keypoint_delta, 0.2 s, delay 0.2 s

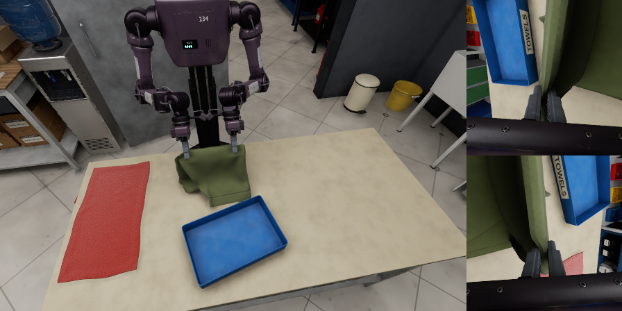R -184 665 559, 9 84 -53, 14 -54 -83, 10. L 4 665 590, 9 84 -53, -13 54 83, 8. Base. Camera 867, 0 77 64, 100 0 0

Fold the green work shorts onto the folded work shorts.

R495511529502494489501497498 L496512531501493487500496496 B500500500
